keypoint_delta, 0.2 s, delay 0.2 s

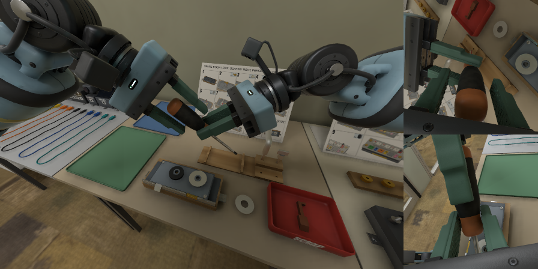R 4 170 220, -87 50 -5, -5 0 100, 26. L -23 145 219, 71 71 4, -70 71 -5, 54. Base. Camera 419, 0 65 76, 100 0 0

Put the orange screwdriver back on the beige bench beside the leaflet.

R500500500499499526502499473 L481480499500500499500500500
